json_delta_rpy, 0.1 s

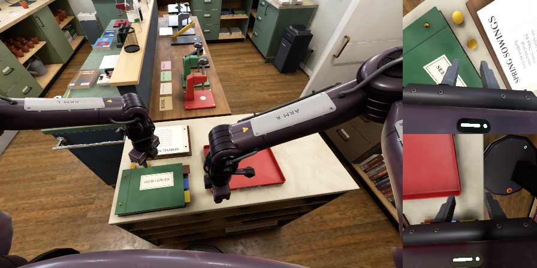R 349 -31 82, 0 0 -100, -98 -21 0, 54. L 458 245 79, 5 13 -99, 92 -39 0, 38. Base. Head 4 50. Camera 133 7 665, 63 5 -77, 7 -100 0

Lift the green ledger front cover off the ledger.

{"left": {"position": {"x": 0.3, "y": -10.6, "z": -0.2}, "rotation": {"roll": 0.7, "pitch": -0.5, "yaw": -10.7}, "grip": 0.38}}
